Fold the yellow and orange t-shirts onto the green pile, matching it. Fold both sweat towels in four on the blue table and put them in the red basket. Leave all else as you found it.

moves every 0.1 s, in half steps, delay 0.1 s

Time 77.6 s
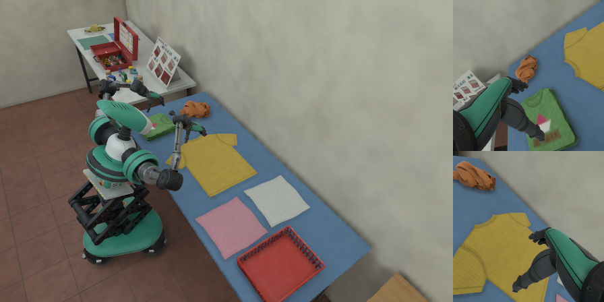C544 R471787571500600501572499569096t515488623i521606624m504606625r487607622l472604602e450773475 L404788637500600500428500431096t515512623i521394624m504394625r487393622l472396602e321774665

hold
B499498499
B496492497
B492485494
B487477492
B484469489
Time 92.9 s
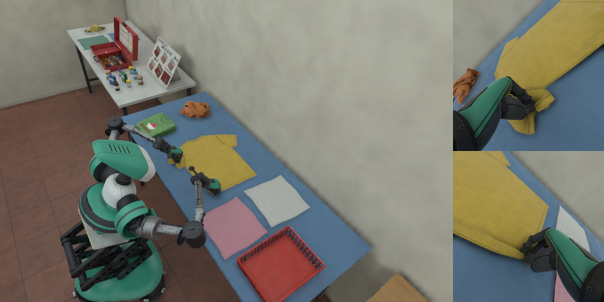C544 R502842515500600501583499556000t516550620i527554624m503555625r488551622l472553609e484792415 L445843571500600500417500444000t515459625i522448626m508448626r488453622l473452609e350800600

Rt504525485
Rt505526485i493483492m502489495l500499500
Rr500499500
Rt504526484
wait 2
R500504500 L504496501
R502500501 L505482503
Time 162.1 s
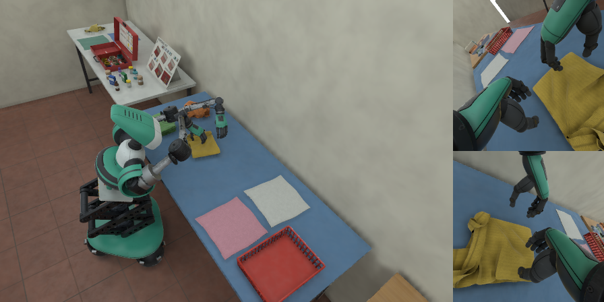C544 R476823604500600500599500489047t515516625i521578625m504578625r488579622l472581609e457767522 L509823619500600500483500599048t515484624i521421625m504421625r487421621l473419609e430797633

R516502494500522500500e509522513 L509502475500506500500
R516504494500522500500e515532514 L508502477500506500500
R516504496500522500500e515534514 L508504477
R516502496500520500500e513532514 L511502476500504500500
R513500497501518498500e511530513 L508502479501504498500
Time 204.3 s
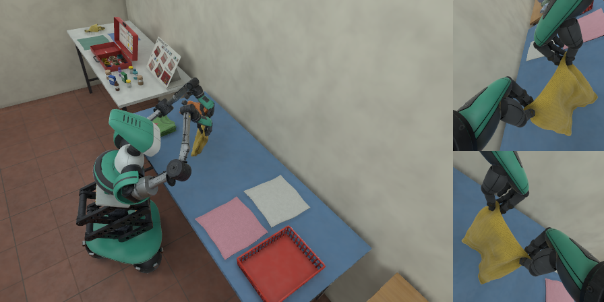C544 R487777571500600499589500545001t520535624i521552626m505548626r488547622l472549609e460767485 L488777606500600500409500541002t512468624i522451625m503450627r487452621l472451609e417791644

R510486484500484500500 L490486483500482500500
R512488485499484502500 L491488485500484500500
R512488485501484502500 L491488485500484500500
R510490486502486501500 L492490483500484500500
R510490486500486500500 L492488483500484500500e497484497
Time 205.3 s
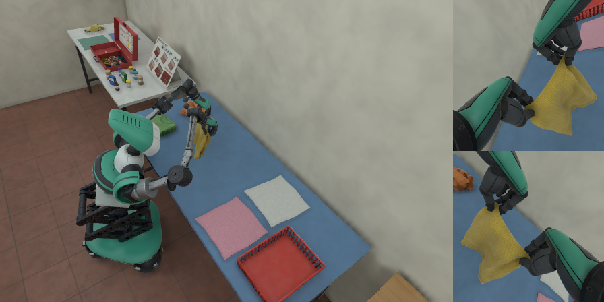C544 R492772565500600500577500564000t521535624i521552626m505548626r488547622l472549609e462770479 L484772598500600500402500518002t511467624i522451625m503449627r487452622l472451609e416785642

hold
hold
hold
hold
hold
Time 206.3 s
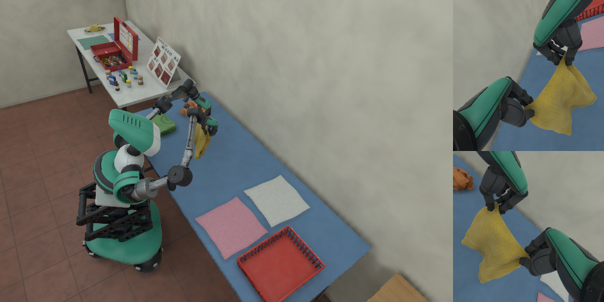C544 R492772565500600500577500564000t521535624i521552626m505548626r488547622l472549609e462770479 L484772598500600500402500518002t511467624i522451625m503449627r487452622l472451609e416785642

hold
hold
hold
hold
hold
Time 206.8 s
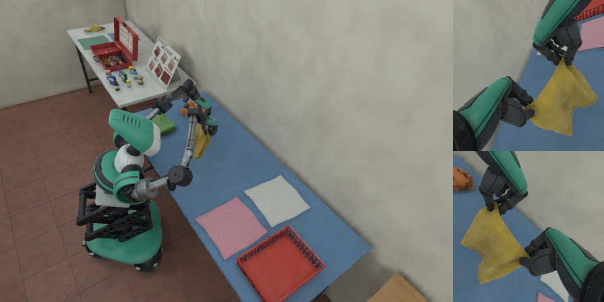C544 R492772565500600500577500564000t521535624i521552626m505548626r488547622l472549609e462770479 L484773598500600500402500518002t511467624i522451625m503449627r487452622l472451609e416785642

hold
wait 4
B500501501
B496503504
B490509510
B483515517
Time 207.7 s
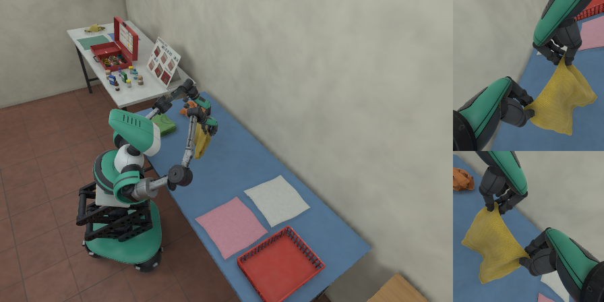C544 R490773569500600500576500565000t521535624i521552626m505548626r488547622l472549609e460770482 L481773602500600500401500516002t511468624i522451625m503449627r487452622l472451609e413785644

B477522525
B470527532
B464532537
B459535542
B455538546
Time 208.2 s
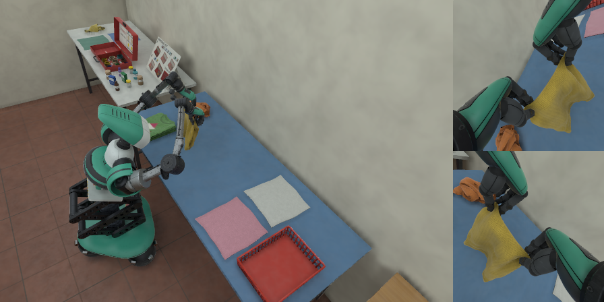C544 R466773593500600500568500573000t521535624i521552626m505548626r488547622l472549609e446770503 L453773624500600500400500505002t511468624i522451625m503449627r487452622l472451609e380785659

B452540548
B451542549
B452542550
B453540549
B455538546
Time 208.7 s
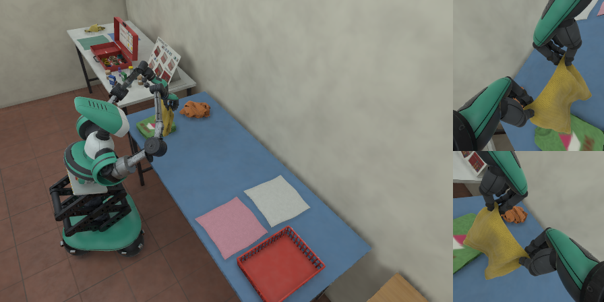C544 R423772624500600499554500584000t522535624i521552626m505547626r488547622l472549609e419770532 L405773653500600500401500488002t510467623i522451625m503449627r487452622l472451609e327785674

B459536542
B464532538
R502500499 B469527532
Li496523488 B476522525
B483516518
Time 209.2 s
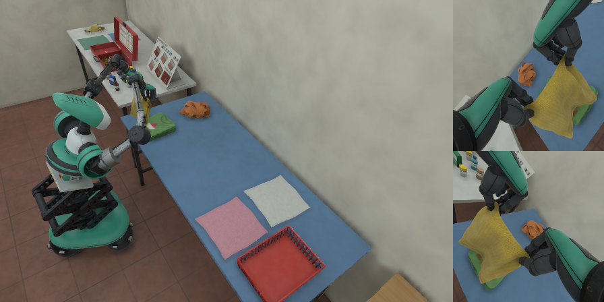C544 R389772641501600500543500590000t522535624i521552626m505547626r488547622l472549609e397770550 L367772667501600500403500475002t510467623i522451625m503449627r487452622l472451609e288785679

B490509511
hold
hold
Rt499538480
hold
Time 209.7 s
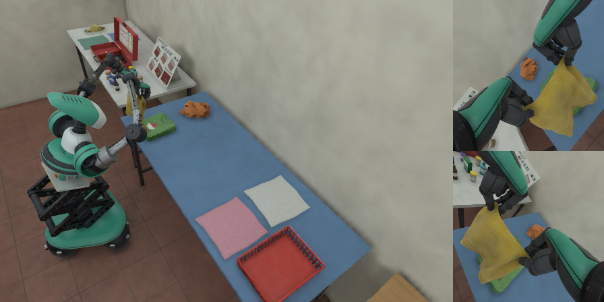C544 R384772643500600500542500591000t522535624i521552626m505547626r488547622l472549609e393770552 L363773669500600500404500474002t510467623i522451625m503449627r487452622l472451609e282785679

hold
hold
hold
hold
hold
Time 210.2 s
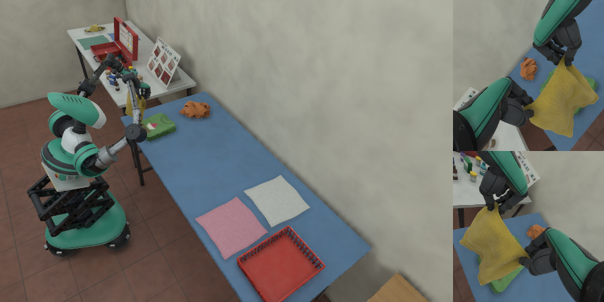C544 R384772643500600500542500591000t522535624i521552626m505547626r488547622l472549609e393770552 L363773669500600500404500474002t510467623i522451625m503449627r487452622l472451609e282785679

hold
hold
hold
R512500503503500497500 L512500503503500497500
R525502507506500493500 L525500507506500493500
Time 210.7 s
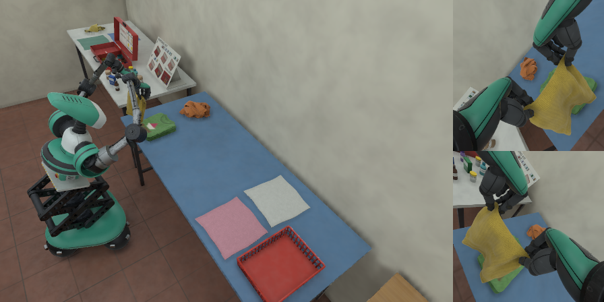C544 R385772643501600500542499591000t522535624i521552626m505547626r488547622l472549609e394770552 L363772669501600500404501474002t510467623i522452625m503449627r487452622l472451609e282785679

R535504509508500492500 L533502509508500492500
R535504509508500492500 L535504509509500490500
R537502510509500490500 L537504510509500490500
R538502512509500488500 L538504512509500488500
R544504512510500486500 L542502513509500488500
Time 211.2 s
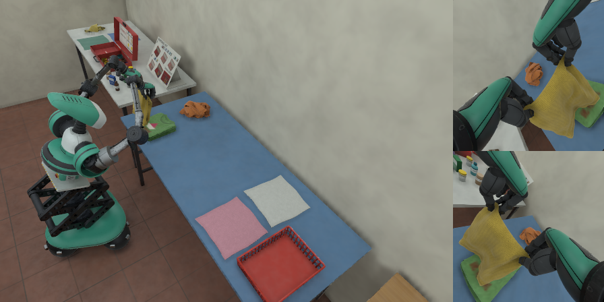C544 R394773646509599508541489590000t522535624i521553626m505547626r488547622l472549609e396773550 L373773672509599508404511474002t510467623i522451625m503449627r487452622l472451609e285786679

R546504514512500487500 L546504514512500487500
R548504515512498487500 L548504513512500487500
R550504513512500487500e510510486 L548506515512500487500
R550504513512500487500 L550504515512500485500
R550504515512500485500 L550504515512500485500
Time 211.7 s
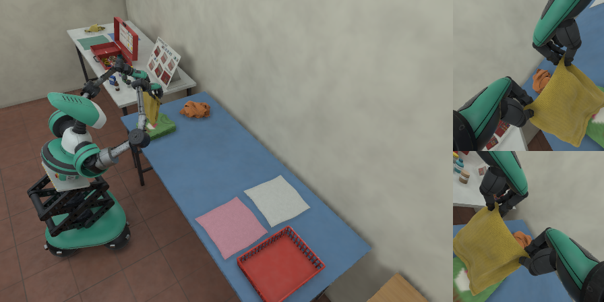C544 R407774650521596517539476589000t522536624i521553626m505547626r488547622l472549609e399776547 L386775677520596517406524476002t510467623i522451625m503449627r487452622l472451609e289788678

R550504515512500485500 L548504513512500485500e513508497
R548504515512500487500 L546506514512500487500e507504498
R544504512511500489500 L544504514510500486500e511504497
R541504511511500489500 L542504513509500488500
R539504510511500489500 L539504510509500488500
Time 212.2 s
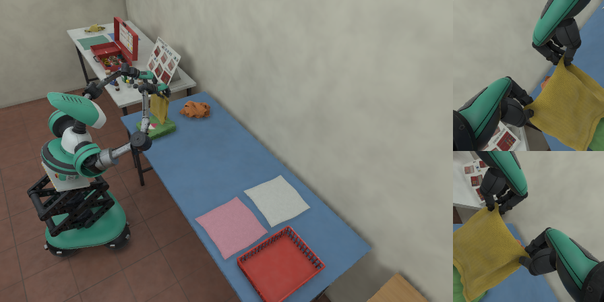C544 R420776655531591526536463586000t522536624i521553626m505547626r488547622l472549609e401780546 L398776680531591526409537478002t510467623i522451625m503449627r487452622l472451609e293790677

R536504512509500490500 L536504512509500488500
R532502511509500490500 L532502511509500490500
R529502508508500492500 L528502510508500492500
R520500503 L517500505506500493500
hold
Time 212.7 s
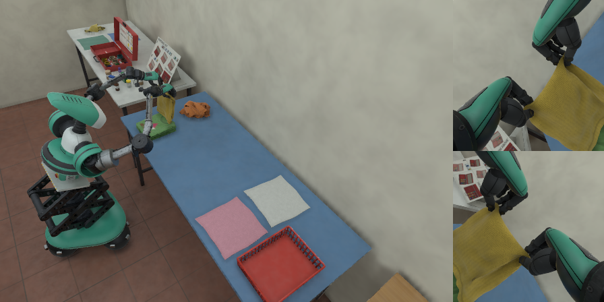C544 R428776657538587532533455583000t522536624i521554627m505547626r488547622l472549609e402783545 L406777683537587532413545481002t510467623i522451625m503449627r487452622l472451609e296792676

R500498500501500498500
hold
hold
L500500500
hold
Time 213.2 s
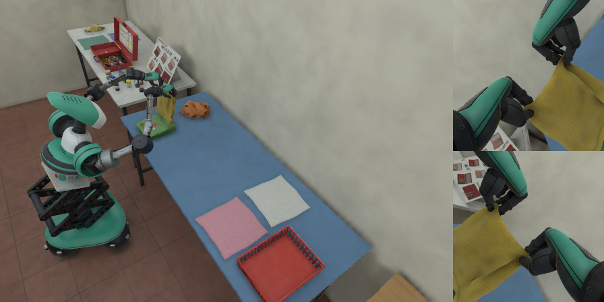C544 R428776657538587532532455583000t522536624i521554627m505547626r488547622l472549609e402783545 L406777683538587533413545481002t510467623i522451625m503449627r487452622l472451609e296792676

hold
hold
hold
R501498498
hold
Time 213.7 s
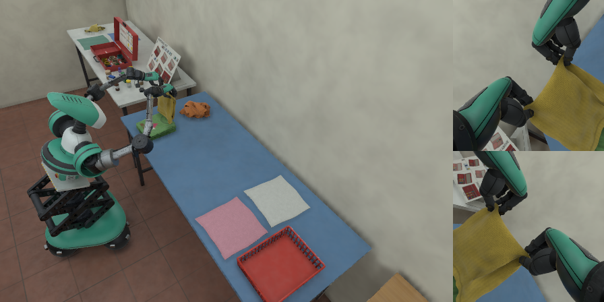C544 R428776657538587532532455583000t522536624i521554627m505547626r488547622l472549609e402783545 L406777683538587533413545481002t510467623i522451625m503449627r487452622l472451609e296792676

hold
hold
hold
hold
hold
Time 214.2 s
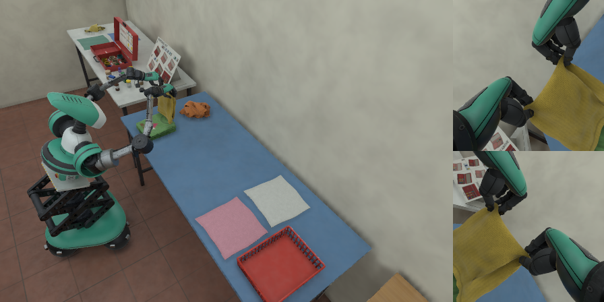C544 R428776657538587532532455583000t522536624i521554627m505547626r488547622l472549609e402783545 L406777683538587533413545481002t510467623i522451625m503449627r487452622l472451609e296792676

hold
hold
hold
hold
hold
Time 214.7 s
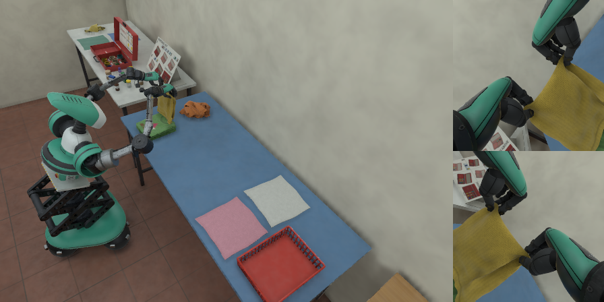C544 R428776657538587532532455583000t522536624i521554627m505547626r488547622l472549609e402783545 L406777683538587533413545481002t510467623i522451625m503449627r487452622l472451609e296792676

hold
hold
R514500510 L513498512
R529502522501500498500 L529500524501500498500
R538504529502500499500 L538504529
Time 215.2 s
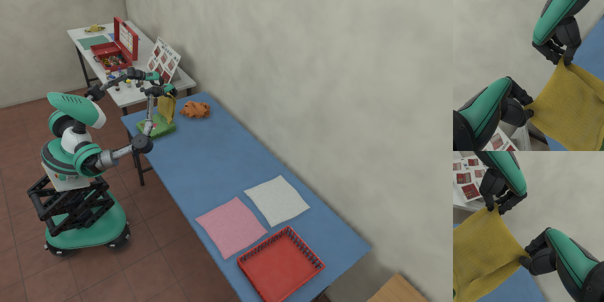C544 R431776659538586532532455583000t522536624i521554627m505547626r488547622l472549609e402783547 L409776685538586533413546481002t510467623i522451625m503449627r487452622l472451609e298792675

R536506528503498497500 L536506528503500497500
R531506523503500495500 L529506522503500495500
R524508519503500495500 L524508519503500495500
R519510515505500495500e500504508 L520512518505500495500
R516516510505500495500e503504497 L515516512505500495500
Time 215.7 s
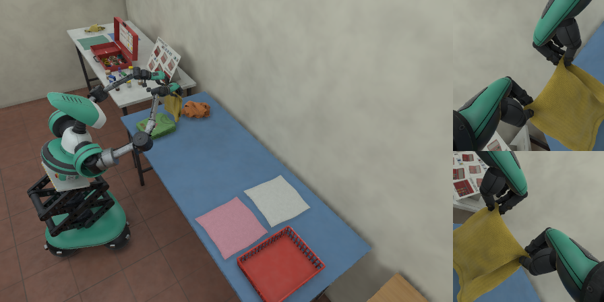C544 R439779665541584535530452582000t522536624i521554627m505547626r488547622l472549609e401785552 L417779691541584535414549483002t510467623i522451625m503449627r487452622l472451609e303793672

R509524504506500493500e509512490 L509526506506500493500
R500532500506500493500 L502534501506500493500e483522516
R493532496506500493500 L495532497506500493500
R487524488505500495500 L486526490503500495500
R473520476503500497500 L471518476503500495500
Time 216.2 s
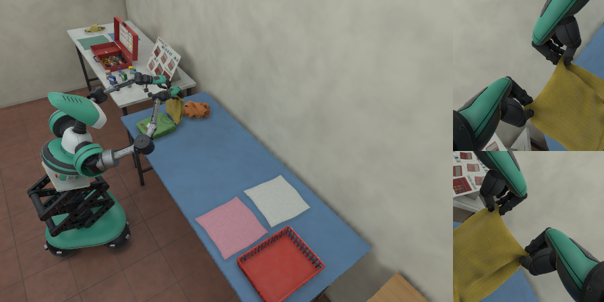C544 R438786665545580539528446579000t522536624i521554627m505547626r488547622l472549609e404789548 L416787691545580539417554485002t510467623i522451625m503449627r487452622l472451609e299798676

R462514465503500497500 L459514466503500497500
R456510462503500497500 L454508461503500497500
R456508462503500497500 L456508464502500499500
R458508464 L458508464502500499500
R460508465502500499500e504500462 L459508466502500499500e465504514
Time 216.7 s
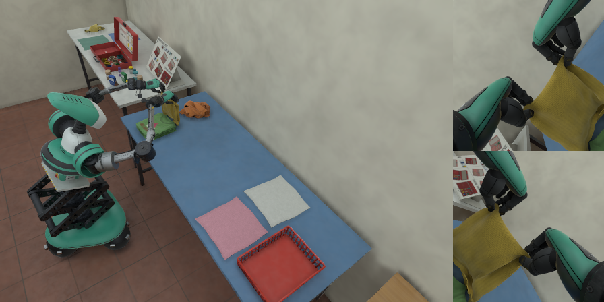C544 R429789657547578541526443578000t522536624i521554627m505547626r488547622l472549609e407792537 L407789683547578541419557486002t510467623i522451625m503449627r487452622l472451609e290802680

R462506465503500497500 L459508466502500499500
R462508465 L461506469503500497500
R463512467501500498500 L465512470
R466518470501500498500 L466516470501500498500
R470520473503500497500 L468520473502500499500
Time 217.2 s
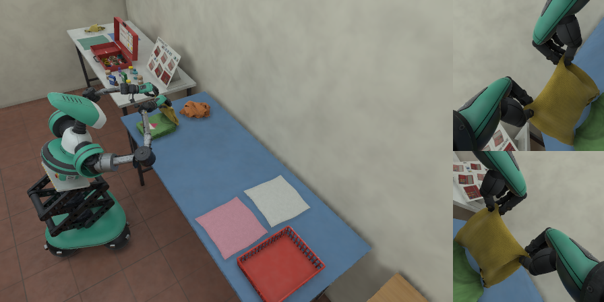C544 R419793648550576543525441577000t522537624i521554627m505547626r488547622l472549609e408793529 L397792674550576542420559487002t509467623i522451625m503449627r487452622l472451609e282805683

R470522473 L470522473503500497500
R471522476501500498500 L471522476
R475522479501500498500 L475522479501500498500
R477522479 L476522481
R478522480502500499500e499504481 L478522482502500501500
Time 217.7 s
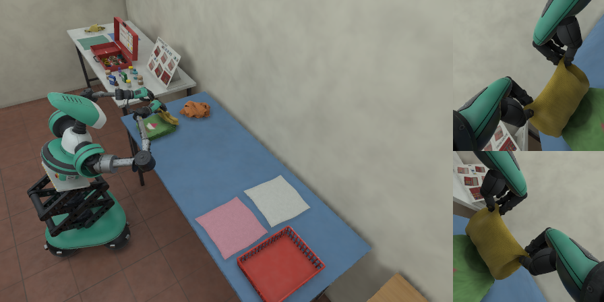C544 R412798642551574544524439576000t522537624i521554627m505547626r488547622l472549609e408796524 L390798669551574543422561488002t509467623i522451625m503449627r487452622l472451609e277808684

R480522482 L478522482
R480522482 L480522482502500499500
R481524485 L481524485
R485520486 L485522488
R490512491 L490512491
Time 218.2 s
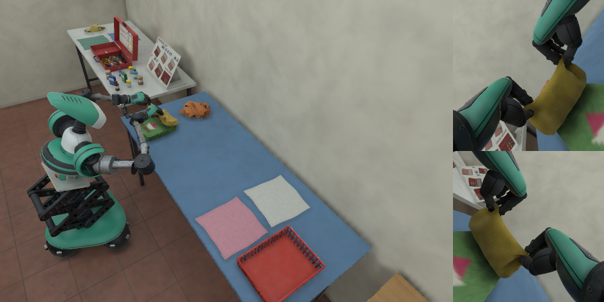C544 R408804639551573544523438575000t522537624i521554627m505547626r488547622l472549609e408798520 L386804665552573544422562489002t509467623i522451625m503449627r487452622l472451609e273811685

hold
L498498499
hold
hold
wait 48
R493506494501500498500 L493506496e491496502
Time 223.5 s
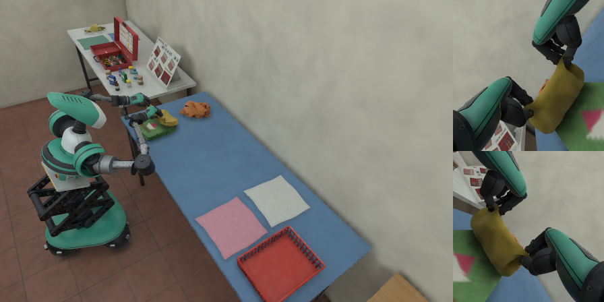C544 R407804638551574544523438575000t522537624i521554627m505547626r488547622l472549609e408798520 L385804664551573544422562489002t509467623i522451625m503449627r487452622l472451609e273811685

R487514488 L486514490
R483520485 L483520487
R483520485 L483520485500502500500
R483522485 L481522485
R482524483 L481524485
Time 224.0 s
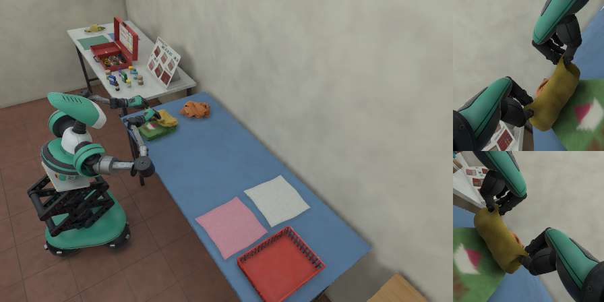C544 R404809635552573544523438575000t522537624i521554627m505547626r488547622l472549609e408801518 L382809661552573544422562489002t509467623i522451625m503449627r487452622l472451609e269812685

R480526482498500501500 L480528482
R480528482 L478528482498500501500
R478530482e499504489 L477528484
R478530480499500502500 L478530482499500502500
R480528482 L478530482499500504500
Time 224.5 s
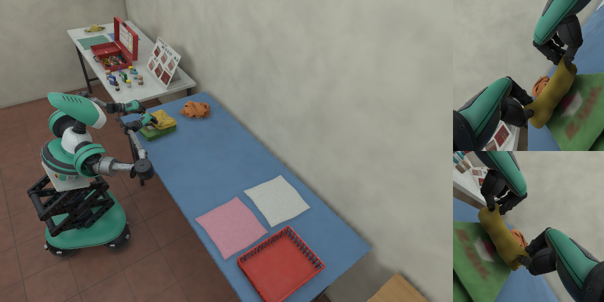C544 R398816631551574544523439576000t522537624i521554627m505547626r488547622l472549609e408803515 L376816657552574543422561489002t509467623i522451625m503449627r487452622l472451609e266816685

R480530482497500503500 L479530484497500503500
R481528485497500503500 L481528485497500503500
R483528485497500505500 L481528485497500503500
R483526485495500505500 L483526485497500505500e492500500
R485522486 L485524488497500505500
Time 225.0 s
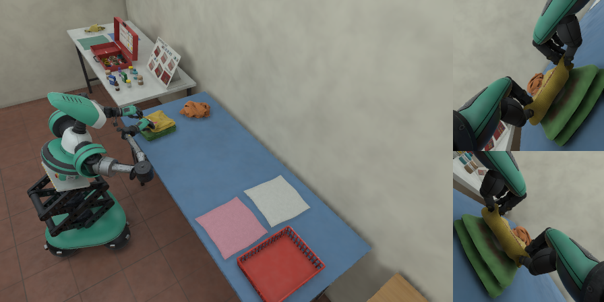C544 R394824627549577542525442577000t522537624i521554627m505547626r488547622l472549609e408805514 L372824653549577541420558487002t510467623i522451625m503449627r487452622l472451609e263818685

R487520488497500503500 L486520490497500503500
R490520491497500503500 L488520491497500503500
R495512495497500503500 L491512494
hold
hold
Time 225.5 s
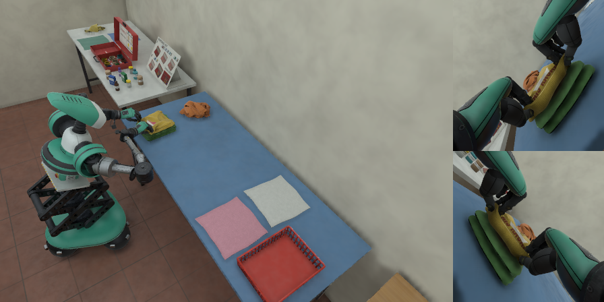C544 R392828625547579540526444579000t522537624i521554627m505547626r488547622l472549609e408807513 L369828651547578540418556486002t510467623i522451625m503449627r487452622l472451609e262819684

hold
R499500498498500501500 L501502498497500503500
R497504497497500505500 L499506498494498507500
R495506497494500509500 L499508498494498509500
R497508497494502509500 L497508497493500511500
R497508497492502508500 L499508498494502509500
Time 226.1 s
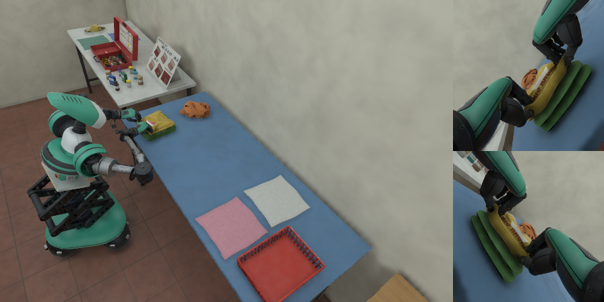C544 R391829625544582538529448580000t522537624i521554627m505547626r488547622l472549609e408806513 L369829651543582538416552483002t510467623i522451625m503449627r487452622l472451609e264818684

R497508497494500507500 L499508498494502507500
R498506499497500505500 L499506498495500505500
hold
hold
hold
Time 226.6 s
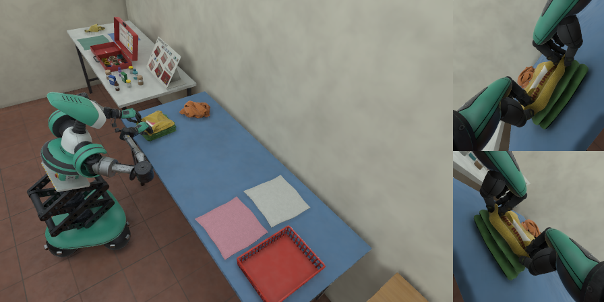C544 R391830624541584535532451581000t523536624i521554627m505547625r488547622l472549609e408806514 L369830650540585535414548482002t510467623i521451625m503449627r487452622l472451609e264818685

R500500500500500500500 L500500500500500500500
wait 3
R498502499496498501500 L498504499499502502500
R499502498495498503500t497530485i498477490m500494495r499503500l500503501 L498506499499502504500t509466485i497518491m501511493r500498501l499497501
R499502498495498503500t495511495i499495497m499508500r499511501l499511501 L498504499t506485495i499500498m501497497r500488501l499488501
R499502498t493492500i500511499m500522502r499519500l500518500 L499502498497500503500t505504500i499484500m501487499r498477502l499480501
R498500499497500503500t493486501i500515499m501517500r500515500l500515500 L499500498497500503500t504511501i499481499m501484499r500485500l501480500
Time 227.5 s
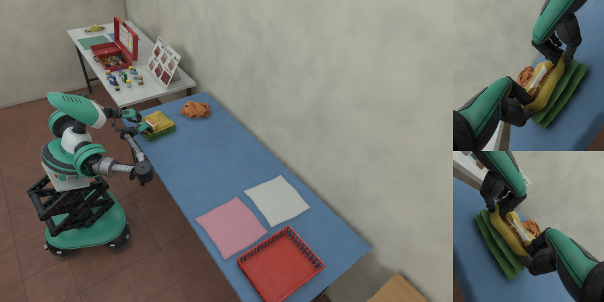C544 R390830624539586533531453583006t520536623i521559627m503557626r487558622l471560610e408805514 L368830650539586533413546482008t513465623i521443626m503442626r486440623l471439610e264818685

R498498499497500503500t494484501i501515498m501516499r501508499l501511499 L498498499t503513502i499483499m501485499r501492498l501489499
Rt498491501m500507499r501507500l501507499 L498498499498500501500r501496498l501496499
R499498498498500501500t500498500i500502499m500503500 L498498499498500501500t500503500i500498500m501497500
R497494497495500505500i500498500l500502500 L497494497497500505500t500499500i501502501m500501501
R493492494492500508500t500502500i500497501 L493490494494500509500
